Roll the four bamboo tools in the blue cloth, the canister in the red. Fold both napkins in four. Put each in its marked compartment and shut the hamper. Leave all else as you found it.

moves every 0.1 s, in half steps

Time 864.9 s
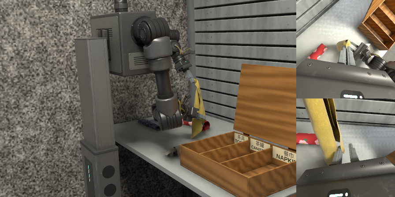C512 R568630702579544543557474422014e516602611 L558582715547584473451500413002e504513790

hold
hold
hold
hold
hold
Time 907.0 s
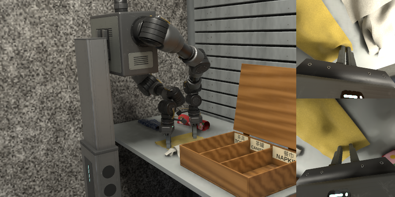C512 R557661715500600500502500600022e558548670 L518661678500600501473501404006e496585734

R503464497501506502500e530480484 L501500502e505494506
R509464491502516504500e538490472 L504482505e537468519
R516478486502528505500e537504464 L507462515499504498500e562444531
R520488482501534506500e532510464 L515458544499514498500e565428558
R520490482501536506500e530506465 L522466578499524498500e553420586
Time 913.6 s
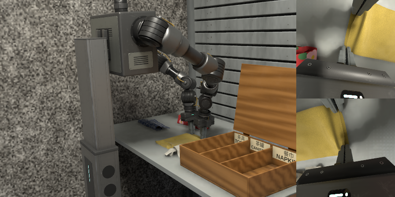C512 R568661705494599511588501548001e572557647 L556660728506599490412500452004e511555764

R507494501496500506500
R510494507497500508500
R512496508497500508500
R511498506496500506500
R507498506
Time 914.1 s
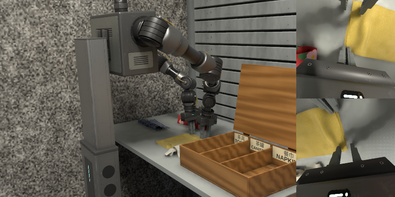C512 R570660706488599508587507548029e570556651 L556660728506599490412500452003e511555764

R503500503
R503502501
R500504500
hold
hold
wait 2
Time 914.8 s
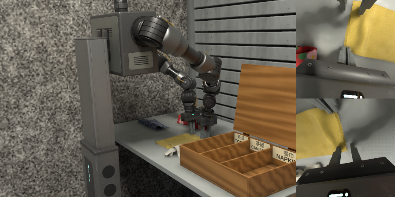C512 R570660706487599507587508548029e570556652 L556660728506599490412500452003e511555764

R503500501
hold
hold
hold
R501502502
R501506502
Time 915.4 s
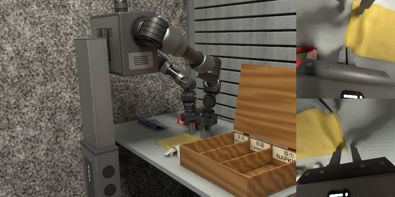C512 R571660707487599507587508548029e569556653 L556660728506599490412500452003e511555764

R500508500
R498506501
hold
hold
R500504500501500502470
R497504499
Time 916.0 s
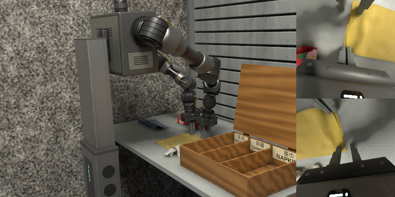C512 R571661707487599508587507548029e569557653 L556660728506599490412500452003e511555764

hold
R495504498
R492504497
R494504496
hold
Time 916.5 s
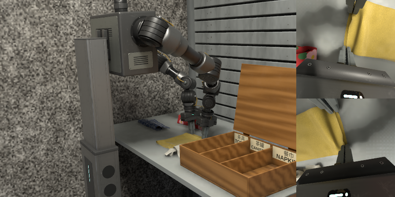C512 R569661706487599508587508548001e569557652 L556660728506599490412500452003e511555764

R497504497
R494506496
hold
R494506496
hold
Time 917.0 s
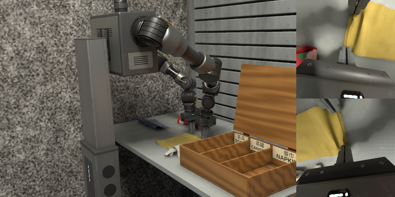C512 R568661706487599508587508548001e570557651 L556660728506599490412500452003e511555764

R496506495
R496506495
R496504495
hold
hold
hold
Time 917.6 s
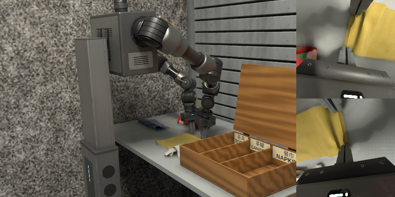C512 R568661705487599508587508548001e570557651 L556660728506599490412500452003e511555764

R497490499500502496500 L495494498
R497476497501502493500 L495480498
R497466499501500493500 L497470497
R497466497501500493500 L495466498
R495466498502500495500 L494464496
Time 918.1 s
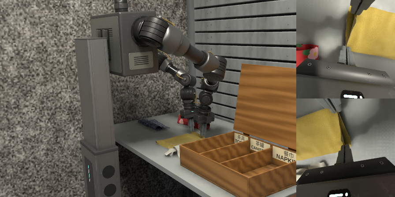C512 R567656705492599509588503547001e575555647 L556656728506599490412500452002e511552767

R495468498502500495500 L494468496
R497478499 L497480497
hold
hold
hold
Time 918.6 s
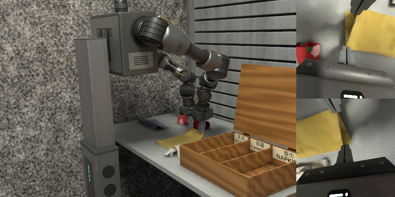C512 R567651705495599510588500547001e577553645 L555651727505599490412500452002e511550769

R501512502
R502522504
R502528505
R501526508
hold
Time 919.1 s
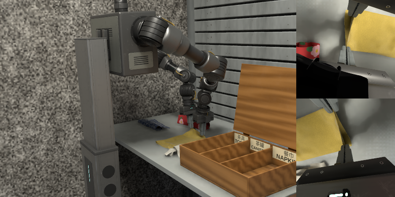C512 R567656706494599510588500547001e574555647 L555651727505599490412500452002e511550769

hold
R500500500
hold
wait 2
R500502500500500500530
R501502502
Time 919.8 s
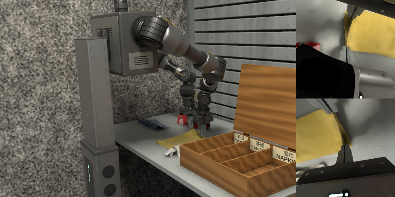C512 R567657706494599510588500547001e573556647 L555651727505599490412500452002e511550769

R504502505
R510502507
R510504509
R508504508
R504508505
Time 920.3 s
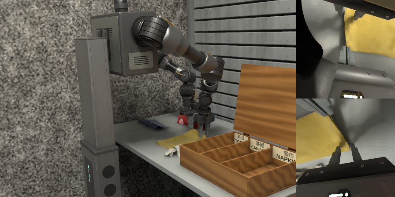C512 R569658708494599510588500548031e572556650 L555651727505599490412500452002e511550769

R503512503
R501512502
R499510503
hold
hold
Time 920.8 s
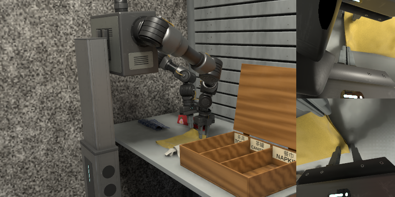C512 R569660709494599510588500548031e570557651 L555651727505599490412500452002e511550769

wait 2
R500504500
R500506500
hold
R499502498
hold
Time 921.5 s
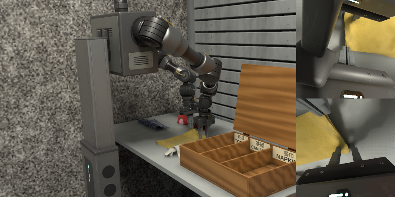C512 R569661709494599510588500547031e570558651 L555651727505599490412500452002e511550769

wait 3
R500502500
hold
R500502500
hold
hold
R500502500500500500468
hold
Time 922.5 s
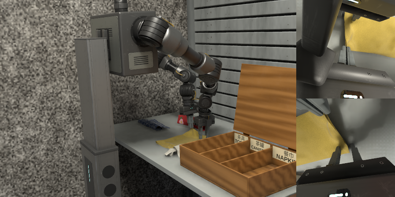C512 R569661708494599510588501547029e569558651 L555651727505599490412500452002e511550769

R497502499
R495502498
R494502496
R496502495
R497504497
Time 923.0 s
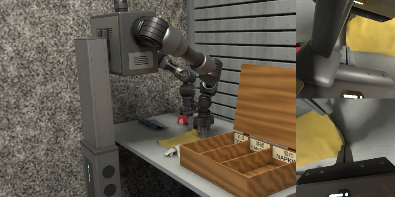C512 R568661708494599510588500547002e570558650 L555651727505599490412500452002e511550769

R495502498
R494502496
R494504496
R494502496
R494502496
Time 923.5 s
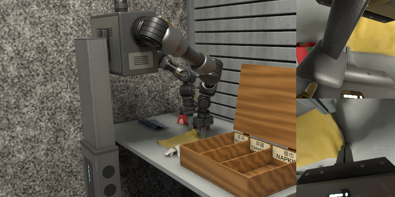C512 R567661707494599510588500547002e570558650 L555651727505599490412500452002e511550769

R495504498
hold
hold
R495488498
R494474496
R497464497
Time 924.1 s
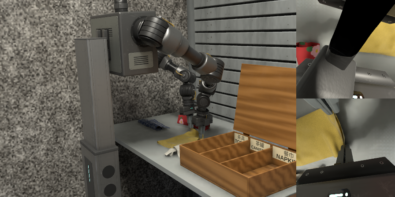C512 R566659707495599510588500547002e572557648 L555651727505599490412500452002e511550769

R496462495
R495462494
R495466494
R496478495
R499492498
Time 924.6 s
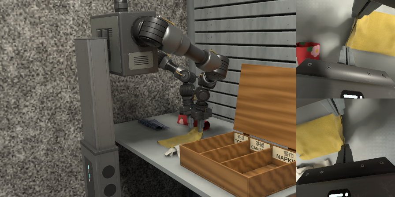C512 R565650706494599510588500547002e576553645 L555651727505599490412500452002e511550769

hold
hold
hold
hold
R494490496502500499500 L492490497501500497500
R488482492503500497500 L483480492
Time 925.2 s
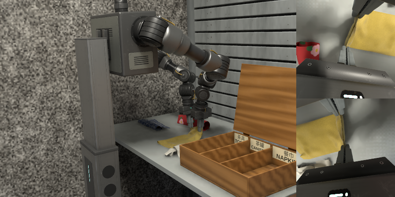C512 R564650705494599510588500547002e577553645 L554650727506599490412501452002e511550770

R479472487502500495500 L476470486502500495500
R473468484502500495500 L469464483504500494500
R470466481504500494500 L464462479504500494500
R468468482504500494500 L462466480504500494500
R464472479503500492500 L460470479504502494500e497488512
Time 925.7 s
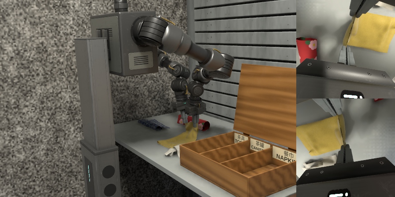C512 R557641701501599514588493547002e580552640 L545641722512599493413508452002e508548775

R464478479503500492500 L458474475503502492500
R462484478505500491500e501500497 L456480476505500491500
R459490477505500491500 L454486475505500491500
R458494475505500491500 L453492473506500493500
R456498476505500491500 L453496473506500493500
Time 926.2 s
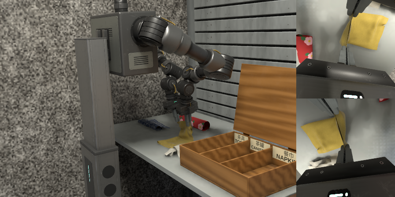C512 R546638695508598518587484546002e580553638 L533636716520598497413516453002e507548775

R459504477505500491500e489504516 L453502473505500491500
R459510477503500492500e490496526 L453510473505500491500
R462514478503498492500e486506522 L454516475503500492500
R462518478503498492500e478522514 L454520476506500493500
R463524477503500492500e474530511 L458526475506500493500
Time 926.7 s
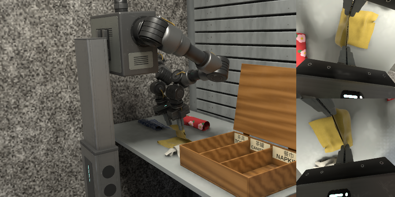C512 R536641689516596522585476546002e577556643 L522640709527596501415524454002e508555769

R466526478503500492500 L461530476505500491500
R469530479505500491500 L465534481505500491500
R470532483505500491500 L466538482505500491500
R474532485503500492500 L469538485506500493500
R479528487503500492500 L475534487504500494500
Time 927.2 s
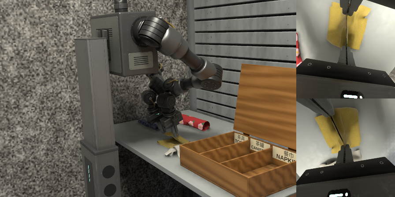C512 R529648685522594525584469545002e569564644 L514648704533594505417532455002e505566761

R486522489 L483526490503500497500
R491516491503500497500 L487518495503500497500
R496508495 L493510499
hold
hold
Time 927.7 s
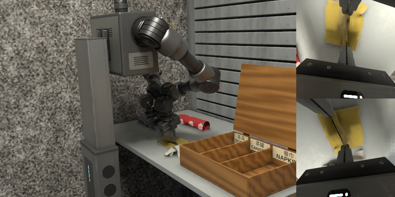C512 R526652683524593526583466545002e566568643 L511652703536593506418535455002e502570759

hold
hold
R494508496501500497500 L495508498501500497500
R489514494502500495500 L489514494504500494500
R484518494503500492500 L486518493504500494500
R484520494505500491500 L489518494504500494500
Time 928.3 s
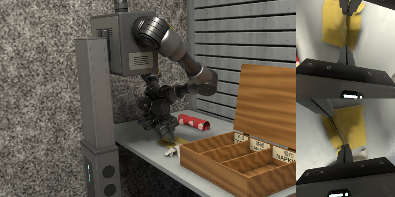C512 R524655682528592528581462544002e563571643 L509655701539592508419538456002e501573757

R486522493505500491500 L489520496504500494500
R488520492504500494500 L490520493504500494500
R494512496
L497504499
hold
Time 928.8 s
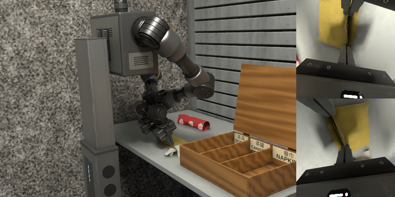C512 R522658681531590530580458543002e560574644 L507658701542590510420542457002e501574754

hold
hold
R496500495501500497500 L496500495501500497500
R491500491 L490502493502500495500
R492502492501500497500e490508498
